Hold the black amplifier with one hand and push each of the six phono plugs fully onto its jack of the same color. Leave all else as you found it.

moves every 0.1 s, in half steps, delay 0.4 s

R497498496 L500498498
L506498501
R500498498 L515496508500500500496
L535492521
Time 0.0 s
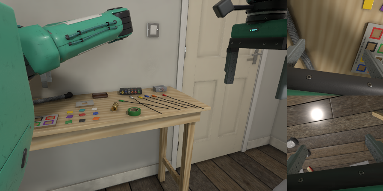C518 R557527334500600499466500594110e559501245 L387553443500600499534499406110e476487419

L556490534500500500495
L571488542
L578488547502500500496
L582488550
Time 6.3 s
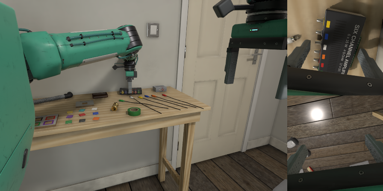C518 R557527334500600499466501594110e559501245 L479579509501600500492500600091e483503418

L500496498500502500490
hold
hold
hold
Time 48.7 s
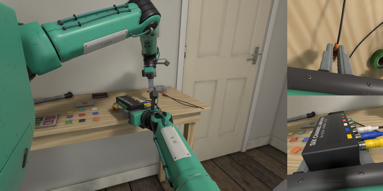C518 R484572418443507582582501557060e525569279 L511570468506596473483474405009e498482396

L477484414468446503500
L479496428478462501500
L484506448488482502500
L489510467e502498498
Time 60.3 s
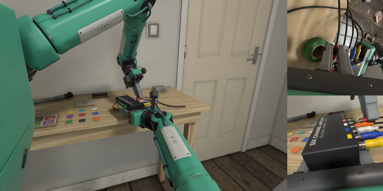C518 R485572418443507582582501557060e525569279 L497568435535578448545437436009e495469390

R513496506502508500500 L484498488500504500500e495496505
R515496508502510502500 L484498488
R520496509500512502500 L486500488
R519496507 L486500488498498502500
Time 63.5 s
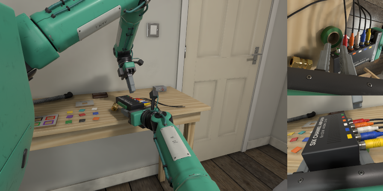C518 R484572418443507582582501557060e525569279 L487562443523586455530450419017e492465390

L469516551537546505500
L466530558533542503500e498512514
L466538558527534502503e489518532
L472534545518524501500e490518530
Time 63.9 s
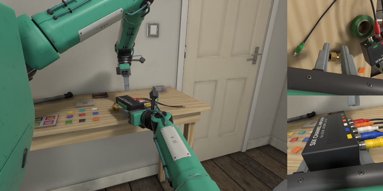C518 R484572418443507582582501557060e524569279 L479565456507597475497475403021e494467389

L484524527514516502500
L493510509
hold
L498496498
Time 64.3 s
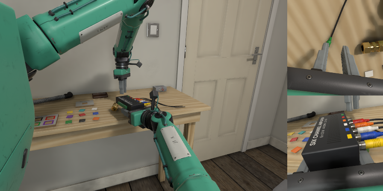C518 R484572418443507582582501557060e525569279 L472572468501600495469496405024e493469392

hold
hold
hold
hold
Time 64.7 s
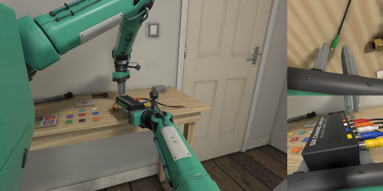C518 R484572418443507582582501557060e525569279 L471574471500600500465500406024e493470394

hold
L499496496
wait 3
L499504496500506500500
L499512496500512500496
L499524496500522500500
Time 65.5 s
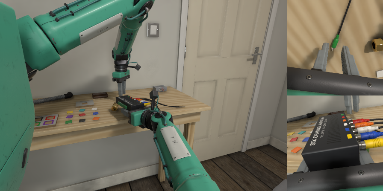C518 R484572418443507582582501557060e524569279 L471574471500600500465500406024e493470393

L499534494500526500500
L499538494500518500500
L499532496
L500518498
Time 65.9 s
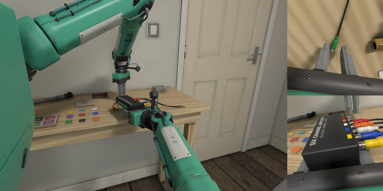C518 R484572418443507582582501557060e524569279 L471576470500600500459500409020e493470394

hold
hold
L500496498500500500479
hold
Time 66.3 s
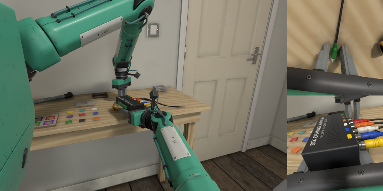C518 R484572418443507582582501557060e524569279 L471584470500600500449500414020e493473397

hold
hold
hold
hold
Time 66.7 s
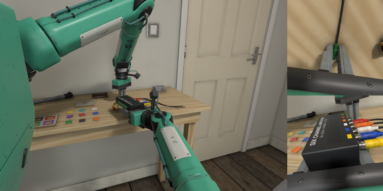C518 R484572418443507582582501557060e524569279 L472584470500600500449500414009e493474397

hold
L501482494498496500500
L504466489496490499500
L515448478488480500500
L525438466480470499500
L530448459472458500500
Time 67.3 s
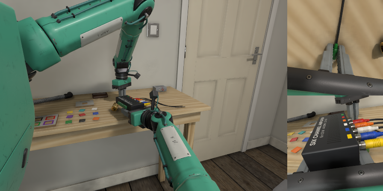C518 R484572418443507582582501557060e524569279 L472584470500600500449500414009e493474397

L534466455465448499500e497504507
L537478452462444500500e494508515
L541478449462442500500e494508515
L545478449462442500500e494504511
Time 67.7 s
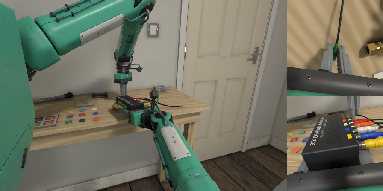C518 R484572418443507582582501557060e524569279 L475575466501600491462492408009e494471393

L547478448464442499500
L547480448463442497500
L543482451463446497500
L527492453473460498500
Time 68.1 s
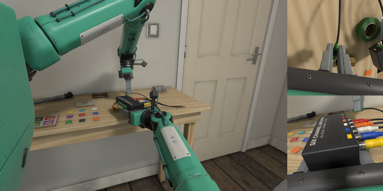C518 R484572418443507582582501557060e524569279 L483569456509594467501467406009e494471394

L512504458484478498500
L501508467494490499500
L495508481
L497504490500500500500
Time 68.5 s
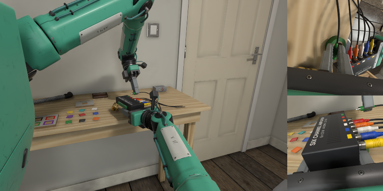C518 R484572418443507582582501557060e524569279 L493565446528582450538443427009e492470394

L497500494
hold
hold
hold
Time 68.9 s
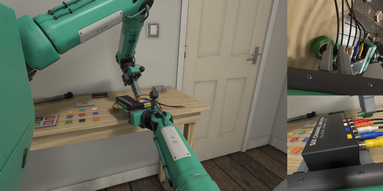C518 R484572418443507582582501557060e524569279 L495567439534578448545438436009e493469393

L500502498
L500508498
L497506496
L493500493
R500496498 L489496492e494494503
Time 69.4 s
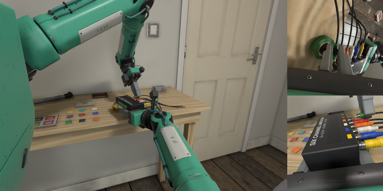C518 R484572418443507582582501557060e524569279 L495567439534578448545438436009e493470393

R502496500502502500500 L486496490
R509496503502506500500 L484496488
R515496506500510500500 L484496486500502500500
R520496509500512500500 L486498488
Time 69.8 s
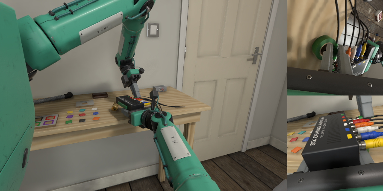C518 R484572418443507582582501557060e524569279 L494569438534578448545438436009e493470393

R522496511500514500500 L486498488
R520496509500514502500 L486500490498498502500
L486500488498496502500
L486500488498500502500
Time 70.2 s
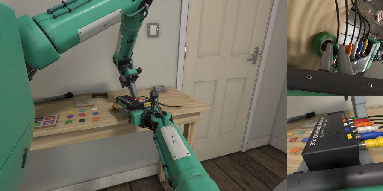C518 R485572418444507582583501556060e524569280 L492568437534578448544438435009e492468393

R519498505500514502500 L488500488
R510498500500510502500 L490500489497504505500
R501498496500504502500 L493500493
R499496494500502502500 L497500496
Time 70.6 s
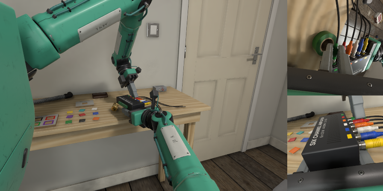C518 R485572419443507582582500557060e524568280 L491568437536578450545438436009e492468393

R497496494500500500500 L502498498
L502498500
R497496494502498500500
hold
